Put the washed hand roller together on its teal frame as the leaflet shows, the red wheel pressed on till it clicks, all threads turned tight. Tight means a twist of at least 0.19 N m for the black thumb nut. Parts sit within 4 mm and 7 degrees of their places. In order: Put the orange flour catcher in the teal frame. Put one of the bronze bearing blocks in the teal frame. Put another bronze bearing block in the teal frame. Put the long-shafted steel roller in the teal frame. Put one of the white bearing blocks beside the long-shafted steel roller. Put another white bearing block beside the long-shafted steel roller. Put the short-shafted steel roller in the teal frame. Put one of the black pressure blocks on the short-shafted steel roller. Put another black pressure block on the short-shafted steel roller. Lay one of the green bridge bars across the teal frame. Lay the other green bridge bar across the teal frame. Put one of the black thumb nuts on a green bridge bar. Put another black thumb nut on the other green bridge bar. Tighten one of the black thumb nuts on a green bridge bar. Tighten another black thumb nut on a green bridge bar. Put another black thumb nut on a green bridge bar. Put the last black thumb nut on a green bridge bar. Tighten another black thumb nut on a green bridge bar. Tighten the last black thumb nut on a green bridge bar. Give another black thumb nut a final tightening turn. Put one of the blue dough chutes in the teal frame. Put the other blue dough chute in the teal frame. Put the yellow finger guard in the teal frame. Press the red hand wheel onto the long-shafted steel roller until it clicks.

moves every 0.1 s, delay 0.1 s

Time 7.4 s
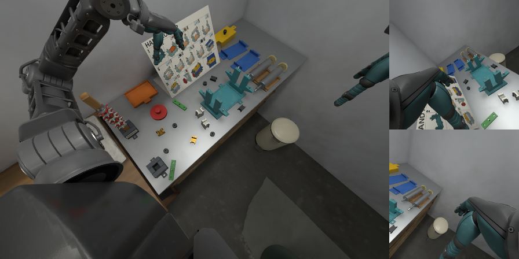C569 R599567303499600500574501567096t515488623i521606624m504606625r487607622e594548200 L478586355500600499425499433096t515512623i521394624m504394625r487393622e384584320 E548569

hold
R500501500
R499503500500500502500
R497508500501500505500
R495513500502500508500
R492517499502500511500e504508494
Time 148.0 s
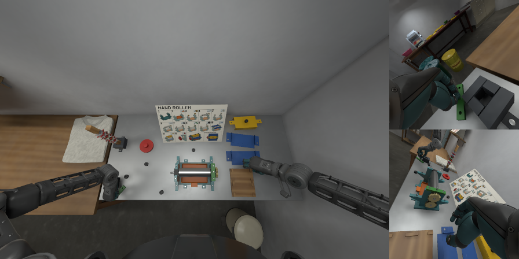C569 R574678263499600499416500554033t515523624i524570625m506571625r490541566e644570207 L382719232500600499529501596000t515457622i524445625m506442624r490458559e365592226 E500569

L500500500500502500500i500487500m500490501r500501505
L500500500500502500500t499506500r500500503
L500500500500502500500i499499499
L500500500500502500500
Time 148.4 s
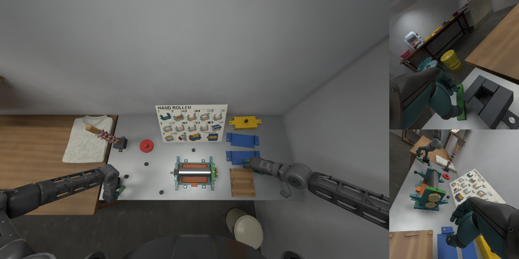C569 R574678263499600499416500554033t515523624i524570625m506571625r490541566e644570207 L382719232500600499531501595034t515478624i525428626m506428626r490460566e365592226 E500569

L500500499500502500500t500499501i499501500m500501500
L500500499500502500500
L500500499500502500500
L500500500500502500500
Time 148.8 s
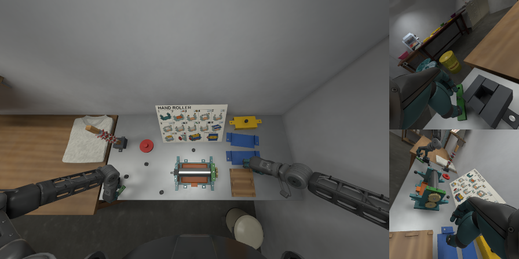C569 R574678263499600499416500554033t515523624i524570625m506571625r490541566e644570207 L382719232500600499534501594033t515477625i524429625m506429626r490460566e365592226 E500569

L500500500500502500500
L500500500500502500500
L500500500500502500500
L500500500500502500500
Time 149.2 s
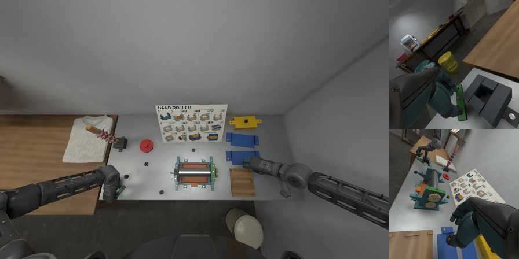C569 R574678263499600499416500554033t515523624i524570625m506571625r490541566e644570207 L382719231500600499537501593032t515477625i524429625m506429626r490460566e365592226 E500569

L500500500500503500500
hold
L500500500500502500500
L500500500500502500500
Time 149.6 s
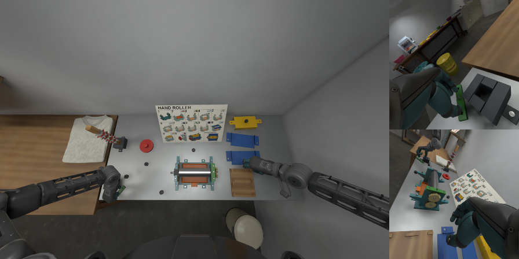C569 R574678263499600499416500554033t515523624i524570625m506571625r490541566e644570207 L382719231500600499540501592032t515477625i524429625m506429626r490460566e365592226 E500569

L500500500500502500500
L500500500500502500500
L500500500500502500500
L500500500500502500500
